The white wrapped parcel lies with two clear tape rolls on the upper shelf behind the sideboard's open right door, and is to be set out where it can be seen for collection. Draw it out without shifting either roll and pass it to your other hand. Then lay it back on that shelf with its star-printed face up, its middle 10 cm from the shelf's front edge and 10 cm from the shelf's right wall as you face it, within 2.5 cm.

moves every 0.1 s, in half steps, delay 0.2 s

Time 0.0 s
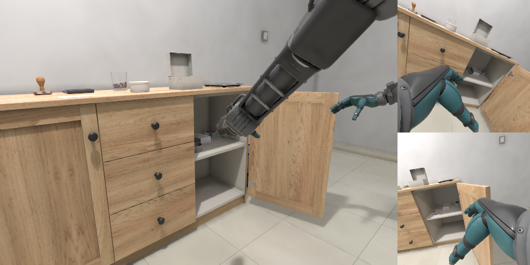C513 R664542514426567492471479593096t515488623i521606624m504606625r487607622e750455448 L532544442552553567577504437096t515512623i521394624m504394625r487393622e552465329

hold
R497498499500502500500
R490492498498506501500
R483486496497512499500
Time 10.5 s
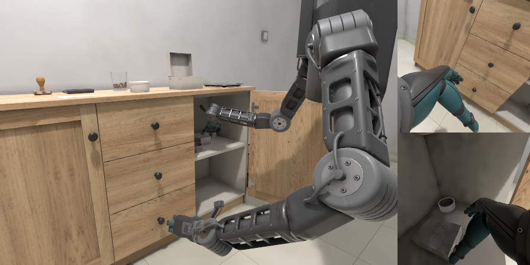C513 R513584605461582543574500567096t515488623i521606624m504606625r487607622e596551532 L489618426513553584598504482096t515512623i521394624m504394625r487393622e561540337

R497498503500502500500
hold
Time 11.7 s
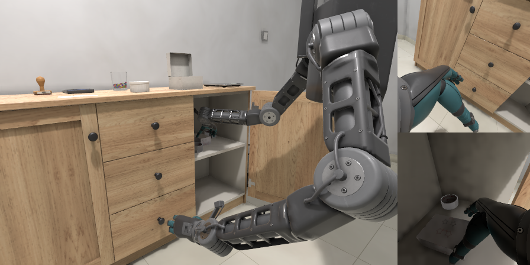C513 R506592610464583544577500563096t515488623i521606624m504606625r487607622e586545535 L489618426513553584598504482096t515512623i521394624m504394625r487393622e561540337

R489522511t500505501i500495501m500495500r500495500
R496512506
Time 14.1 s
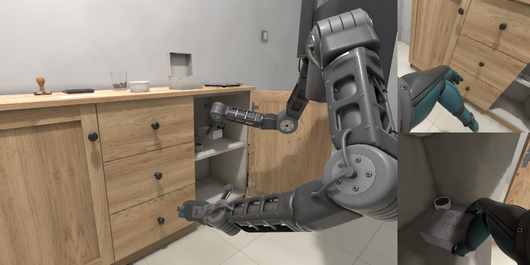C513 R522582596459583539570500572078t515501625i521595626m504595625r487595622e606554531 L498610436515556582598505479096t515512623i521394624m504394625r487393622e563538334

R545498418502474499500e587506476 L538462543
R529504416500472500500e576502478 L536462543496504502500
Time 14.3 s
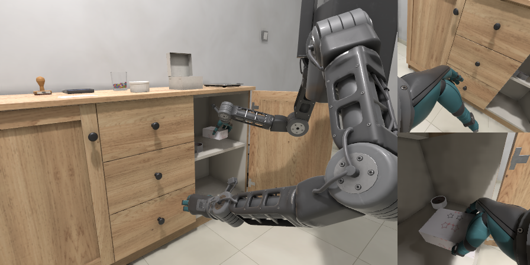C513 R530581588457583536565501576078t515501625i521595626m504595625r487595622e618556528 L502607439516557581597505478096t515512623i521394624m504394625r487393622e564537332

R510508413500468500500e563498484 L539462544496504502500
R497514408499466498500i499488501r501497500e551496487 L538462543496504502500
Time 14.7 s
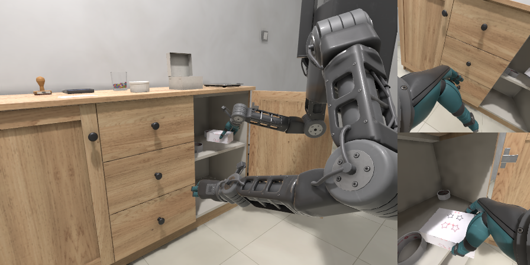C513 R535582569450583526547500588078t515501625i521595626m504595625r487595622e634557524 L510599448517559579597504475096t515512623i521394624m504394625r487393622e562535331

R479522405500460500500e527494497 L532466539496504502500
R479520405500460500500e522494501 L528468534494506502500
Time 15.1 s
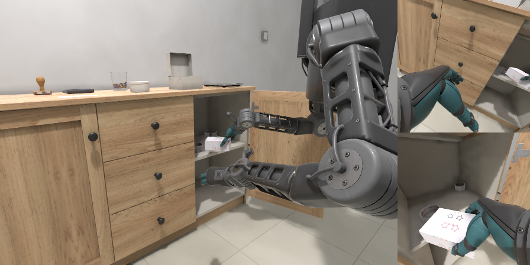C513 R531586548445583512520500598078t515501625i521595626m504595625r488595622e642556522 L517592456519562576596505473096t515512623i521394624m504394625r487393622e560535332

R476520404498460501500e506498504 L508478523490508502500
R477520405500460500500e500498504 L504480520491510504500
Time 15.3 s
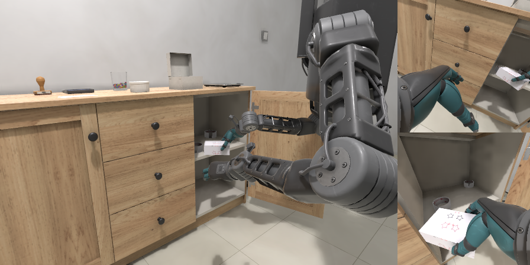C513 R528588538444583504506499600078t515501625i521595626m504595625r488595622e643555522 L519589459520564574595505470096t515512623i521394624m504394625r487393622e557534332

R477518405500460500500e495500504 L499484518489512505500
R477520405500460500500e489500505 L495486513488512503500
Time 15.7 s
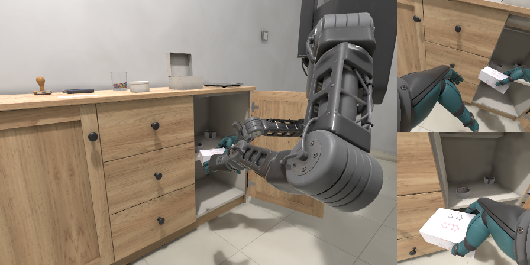C513 R523592517445583488477500597078t515501625i521595626m504595625r488595622e644555523 L520585463524570567593505462096t515512623i521394624m504394625r487393622e548533334

R476520404499460498500e475506502 L479496502486512504500
R477520405499460498500t499521500m501493500r500496500e470506502 L476498499486512504500
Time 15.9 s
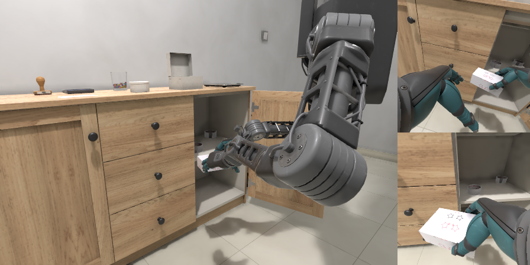C513 R521594506447583480464500593078t515501625i521595626m504595625r488595622e642555523 L519584464525574562591504458096t515512623i521394624m504394625r487393622e543530335

R476520404498462501500e465506500 L477498497486512504500
R474520404498462501500 L479500496488510503500
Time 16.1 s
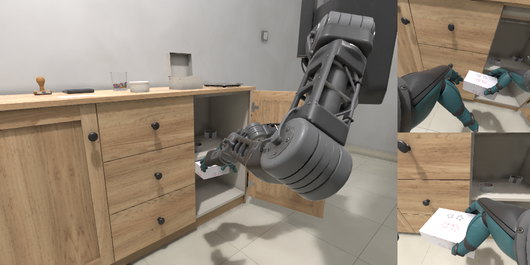C513 R519596496452583473450500587078t515501625i521595626m504595625r488595622e639556523 L517584464527577558589503454096t515512623i521394624m504394625r487393622e538529336

R476518408500462500500 L481500497491510504500
R479516415500464500500 L484498498491508504500
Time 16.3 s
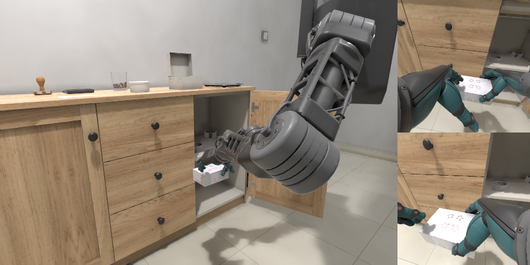C513 R516598485455583466439500579078t515501625i521595626m504595625r487595621e636557523 L515584463528580553587502451096t515512623i521394624m504394625r487393622e534526337

R482514427500470500500e461504499 L487498499493506503500
R486512441499476498500 L489500500494506501500
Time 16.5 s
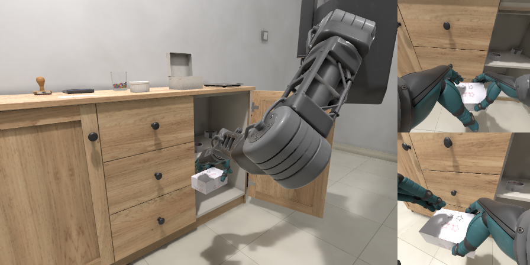C513 R514600476461583460429500570078t515501625i521595626m504595625r487595621e632558523 L513584463529582549585502448096t515512623i521394624m504394625r487393622e531524338

R488508457499482498500 L491502499496504500500
R492506471498486501500 L493500499496504502500
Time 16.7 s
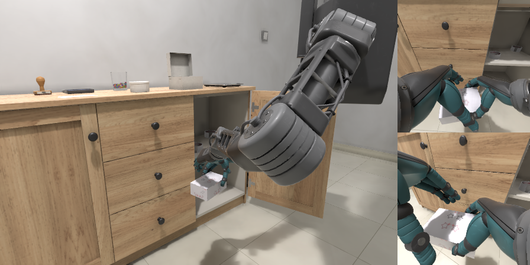C513 R512602468465583456422499562078t515501625i521595626m504595625r487595621e627558522 L511584463529584546584501446096t515512623i521394624m504394625r487393622e530523339

R497504484 L497500499
hold
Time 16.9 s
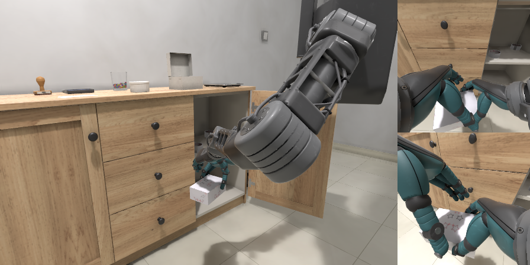C513 R511602464468583454418500557078t515501625i521595626m504595625r487595621e624558522 L510584463530584545583500445096t515512623i521394624m504394625r487393622e528522339

hold
hold
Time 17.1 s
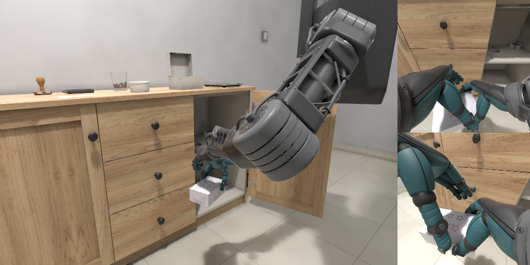C513 R511603462468583453417500556078t515501625i521595626m504595625r487595621e623558522 L510584462530585544583500444096t515512623i521394624m504394625r487393622e528522339

R498498501
B500500494
B501499484
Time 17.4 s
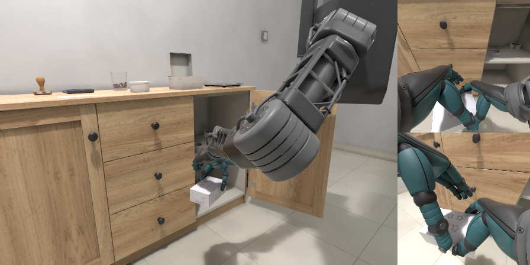C513 R511603462468582453417500556078t515501625i521595626m504595625r487595621e623558522 L510584462530585544583500444096t515512623i521394624m504394625r487393622e528522339

R501500502 B503498472
B504498461
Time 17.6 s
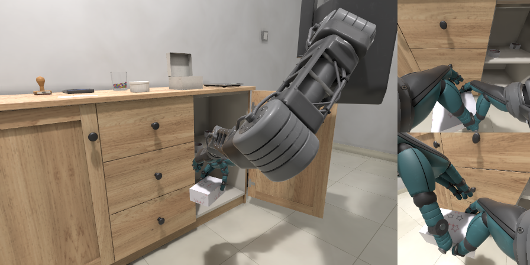C513 R511603463468582453417500556078t515501625i521595626m504595625r487595621e624558522 L510584463530585544583500444096t515512623i521394624m504394625r487393622e527522340

B505498451
B506497442
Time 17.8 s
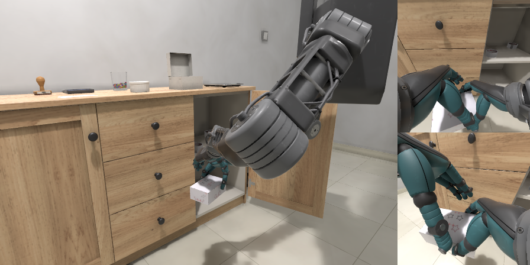C513 R512603466466582454419500559078t515501625i521595626m504595625r487595621e626558521 L511584467531585542580500441096t515512623i521394624m504394625r487393622e523522343

B507497434
B508497427
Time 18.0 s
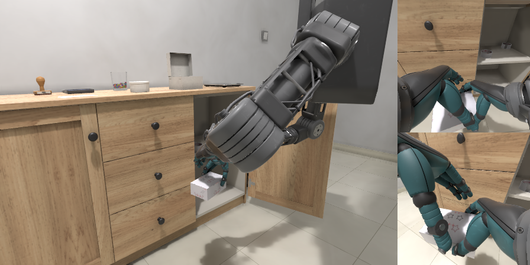C513 R513603475463582457424500565078t515501625i521595626m504595625r487595621e631558521 L512584475534585540576500435096t515512623i521394624m504394625r487393622e516522350

B509497422
B509498420
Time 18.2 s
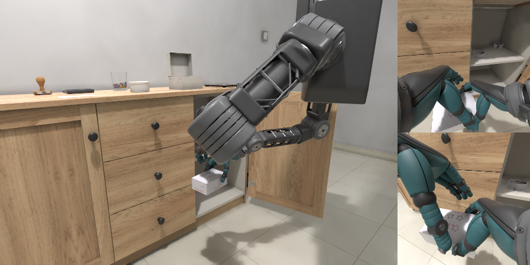C513 R515603484459582460430500572078t515501625i521595626m504595625r487595621e637558520 L514584485538585537570500428096t515512623i521394624m504394625r487393622e506522361

B509498419
B510498419
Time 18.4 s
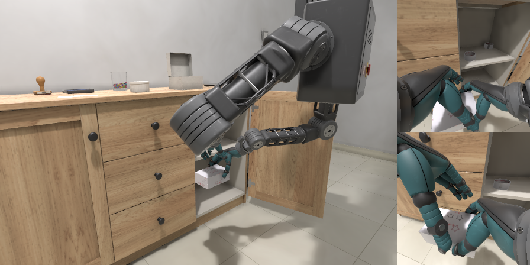C513 R519603496455582465439500579078t515501625i521595626m504595625r487595621e644558517 L518584496542585532561500421096t515512623i521394624m504394625r487393622e496522374

B510500421
B509500425
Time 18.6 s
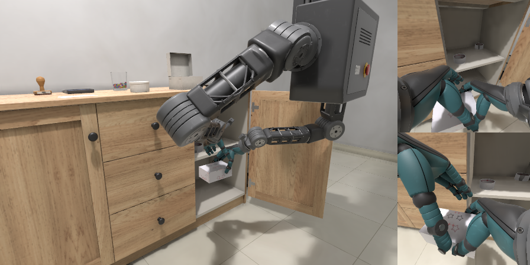C513 R524603508451582471449500586078t515501625i521595626m504595625r487595621e651558514 L523584508545585527551500414096t515512623i521394624m504394625r487393622e487522389

Rt501521500m500494500 B508500431
B507501438
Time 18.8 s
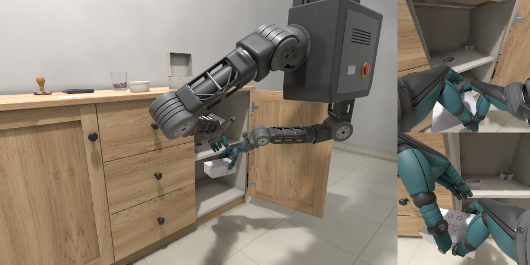C513 R531603518448582477459500591078t515501625i521595626m504595625r487595621e657558509 L530584519548585522541500409096t515512623i521394624m504394625r487393622e480522405

B506501446
B504501456
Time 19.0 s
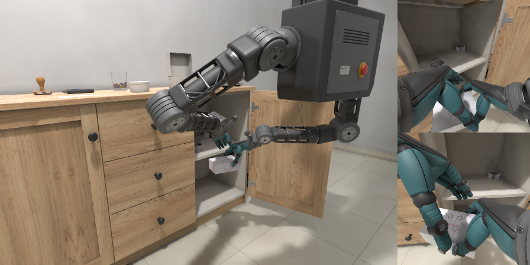C513 R537603527446582482469500595078t515501625i521595626m504595625r487595621e662558505 L536584528550585517531500405096t515512623i521394624m504394625r487393622e475522419

B503501466
B502500478
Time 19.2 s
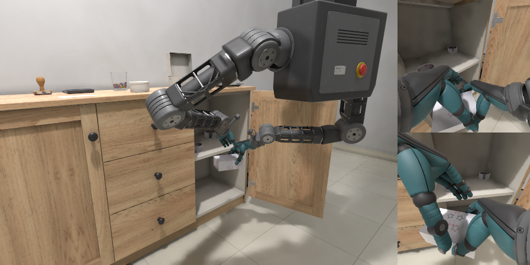C513 R543603533445582487477500597078t515501625i521595626m504595625r487595621e665558501 L542584534551585512523500403096t515512623i521394624m504394625r487393622e472522431

B502500490
hold
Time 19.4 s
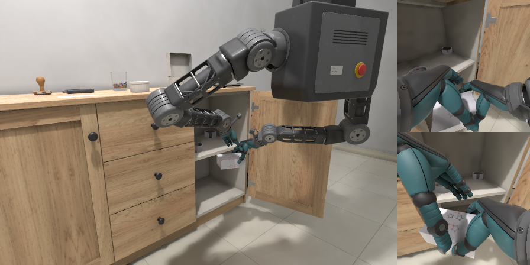C513 R547603537444582490482500598078t515501625i521595626m504595625r487595621e667558498 L546584537552585510518500402096t515512623i521394624m504394625r487393622e470522438

hold
hold
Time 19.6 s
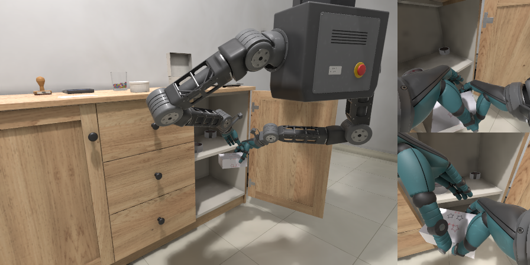C513 R548603538444582491484500599078t515501625i521595626m504595625r487595621e668558497 L548584538552585509516500401096t515512623i521394624m504394625r487393622e470522441

hold
hold
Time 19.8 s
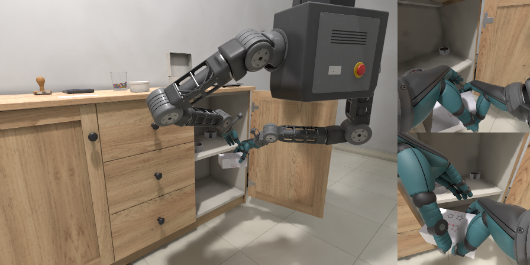C513 R548603538444582491484500599078t515501625i521595626m504595625r487595621e668558497 L547584539552585509516500401096t515512623i521394624m504394625r487393622e470522441

hold
hold
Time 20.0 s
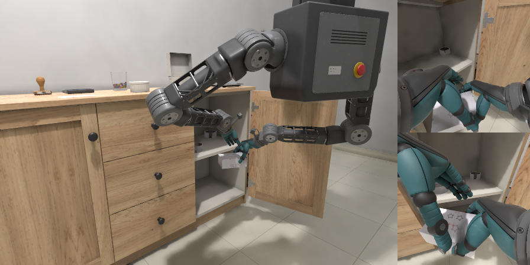C513 R548603538444582491483500599078t515501625i521595626m504595625r487595621e668558497 L547584538552585509516500401096t515512623i521394624m504394625r487393622e470522441

hold
hold
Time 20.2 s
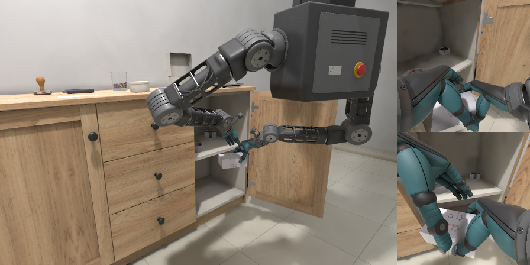C513 R548603538444582491484500599078t515501625i521595626m504595625r487595621e668558497 L547584538552585509516500401096t515512623i521394624m504394625r487393622e470522441

hold
R510496502 L498504505
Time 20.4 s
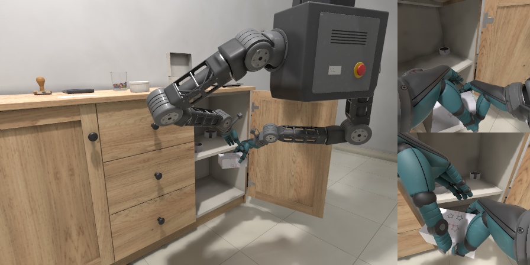C513 R548603538444582491484500599078t515501625i521595626m504595625r487595621e668558497 L547584538552585509516500401096t515512623i521394624m504394625r487393622e470522441

R522490506 L496508511
R539482509 L501518513
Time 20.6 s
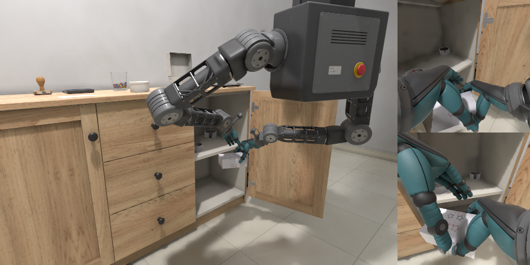C513 R548603538444582491484500599078t515501625i521595626m504595625r487595621e668558497 L547584538552585509516500401096t515512623i521394624m504394625r487393622e470522441

R554476514 L507528512
R561476515 L515536511
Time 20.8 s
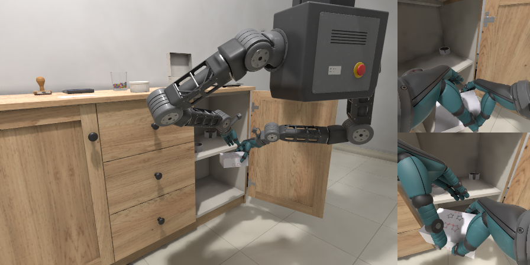C513 R551601538444582491483500599078t515501625i521595626m504595625r487595621e670558497 L547585540552585509516500401096t515512623i521394624m504394625r487393622e470522442

R558476512 L521536508
R543480510e545482513 L517530504
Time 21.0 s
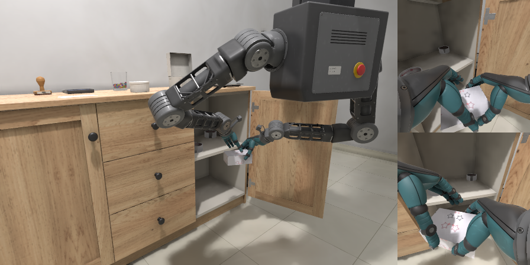C513 R557599540444582491484500599078t515501625i521595626m504595625r487595621e675557498 L547589541552585509516500401096t515512623i521394624m504394625r487393622e471524443

R529486507 L512522502t500496501i500505501m500505500r500505500
R513494505 L503512501
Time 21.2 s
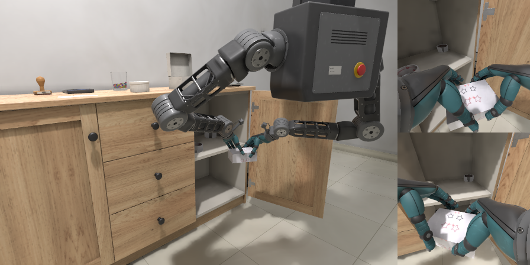C513 R563596541444582491484500599078t515501625i521595626m504595625r487595621e681555498 L550593542552585509516500401096t515512623i521394624m504394625r487393622e473527444

R503498501t499520500i500488501r501495501 L503504501i500507501m500505500r500505500
L500502500t500494500i500506500m500505500r500505500
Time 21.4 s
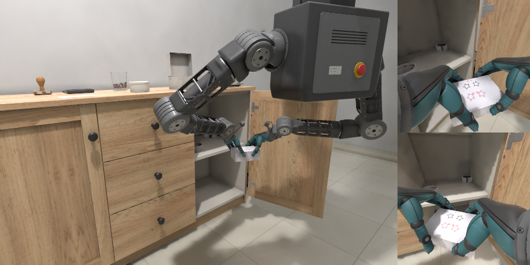C513 R565595542444582491484500599078t515501625i521595626m504595625r487595621e685553500 L551595542552585509516500401096t515510624i521398625m504396625r488396622e475529444

Lt500494500m500505500r500505500
Rr500497500 Lt500494500i500504500m500505500r500505500
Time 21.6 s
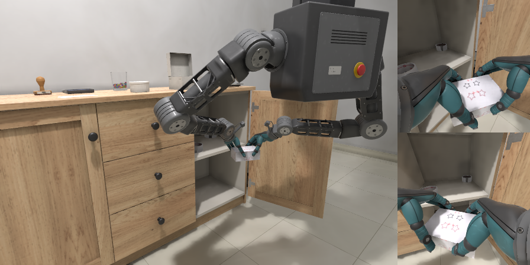C513 R565595542444582491484500599078t515501625i521595626m504595625r488595622e685553500 L551595542552585509516500401093t515508624i521402626m504399625r488399622e475529445

Lt500494500i500505500m500505500r500505500
Lt500499500i500501500m500505500r500505500
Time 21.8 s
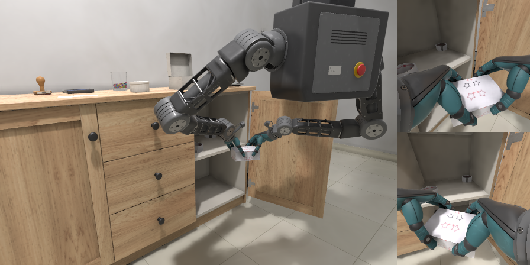C513 R565595542444582491484500599078t515501625i521595626m504595625r488595622e685553500 L551595542552585509516500401084t515503624i521405625m504403625r488402622e475529445

Lm500505500r500505500
Lt500491501i500504501m500501500r500501500
Lt500481501i500509501m500502500r500502500
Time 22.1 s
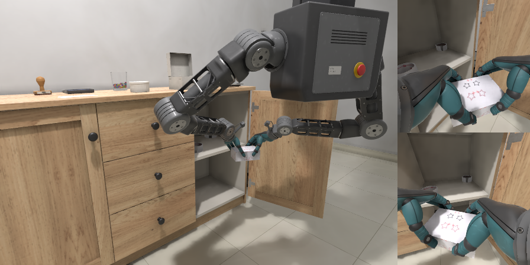C513 R565595542444582491483500599078t515501624i521594626m504595625r488595622e685553500 L551595542552585509516500401081t516502624i521406625m504406625r488406621e475529445

Lt500474500i500512501m500505500r500503500
Lt500477500
Rt500510501i500494501m500497500r500498500 Li500513501m500507500
Rt500499500i500501500m500501500r500501500
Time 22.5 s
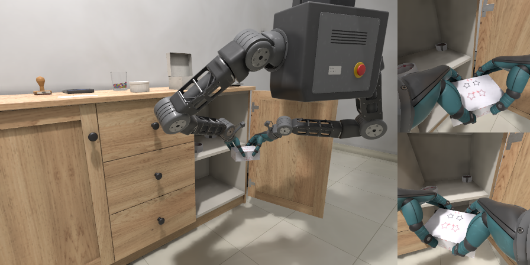C513 R565595542444582491484500599078t514501625i521594626m504595625r487595622e685553500 L551595542552585509516500401078t515499624i521407626m504406625r487406621e475529445

R503498501t500498500i500503500m500503500r500503500
Rt500496500i500504500m500505500r500505500
R504494500t500490499i500509499m500510500r500510500
R509486501t500488498i500508499r500509500
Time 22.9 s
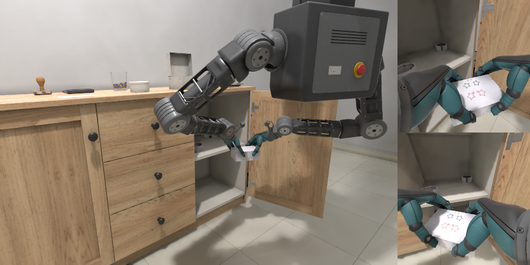C513 R565595542444582491484500599082t515499624i521597626m504597625r487597622e685553500 L551595542552585509516500401078t516499624i521407626m504406625r487406621e475529445

R517476504t501492499 L495498498500498500500
R527466506 L487494495500494500500
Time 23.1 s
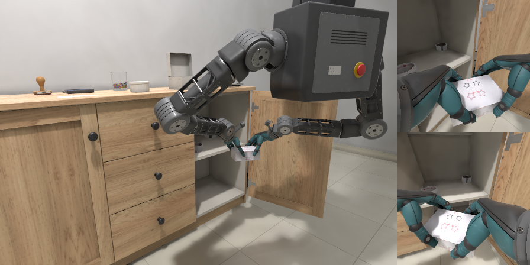C513 R566594542444582491484500599095t514493624i521603625m504603626r487603622e686553500 L551595542552585509516500401078t516499624i521407626m504406625r487406621e475529445

R538468508 L476488489500490500500
R549478512 L463484485500484500500
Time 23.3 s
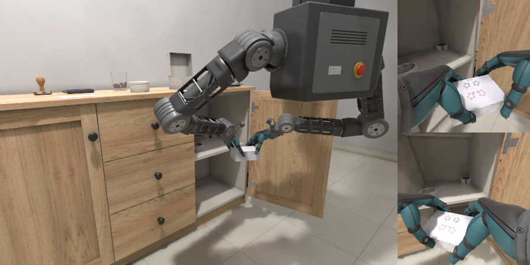C513 R568591543444582491484500599096t515487623i521605625m504606625r487606622e687552500 L550595542552585509517500402078t516499624i521407626m504406625r487406621e475529444

R557496517 L452482484500478500500
R563518519e556462509 L444476487500474500500
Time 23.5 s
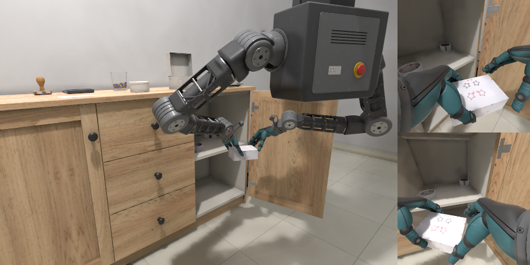C513 R572588544444582491484500599096t516487623i521604625m504606625r487606622e691550501 L547593541551585512522500402078t516499624i521407626m504406625r487406621e475529442

R561538522 L443476498500474500500
R555548522 L448480516500474500500
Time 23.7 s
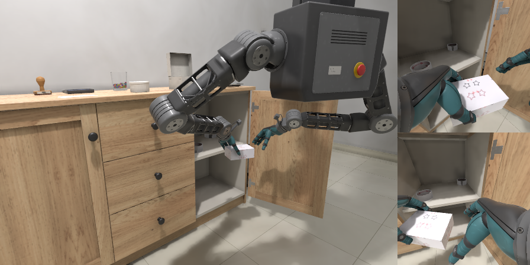C513 R578588545444582491484500599096t516488623i521604625m504606625r487606622e697547502 L542591539550585516530500405078t516499624i521407626m504406625r487406621e474527437

R543544519 L460484539500476500500e502506510
R532534513 L474490557501478502500e512518532
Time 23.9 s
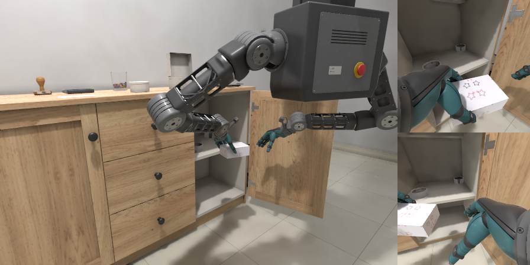C513 R585593548444582491483500599096t516488623i521604625m504606625r487606622e702543502 L536589539549585521539500408078t516499624i521407626m504406625r487406621e472525434

R520520511 L487494577501482502500
L498498592500484500500
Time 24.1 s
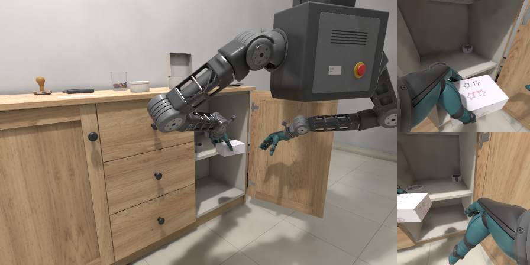C513 R589597549444582491483500599096t516488623i521604625m504606625r487606622e705541502 L532587544547585525547500412078t516499624i521407626m504406625r487406621e473526434

L505502602500486500500
R500500500 L507502603500488500500
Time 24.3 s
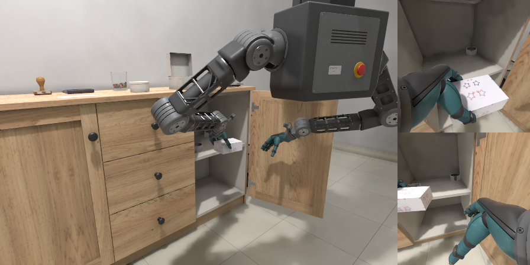C513 R591599550444582491484500599096t516488623i521604625m504606625r487606622e706540502 L531587552545585528552500415078t516499624i521407626m504406625r487406621e475529439

L507502603501488502500e544526583
L507502602503486501500e547520584
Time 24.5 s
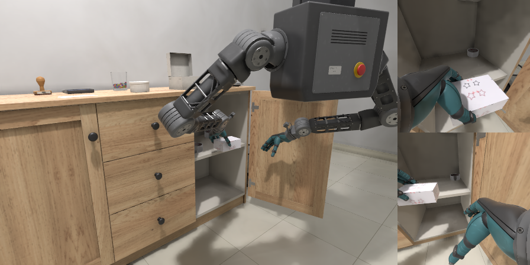C513 R591599550444582491484500599096t516488623i521604625m504606625r487606622e706540501 L531587563544585529556500417078t516499624i521407626m504406625r487406621e479533447

L507502602503486501500e551514585
L507502603500488500500e556510585
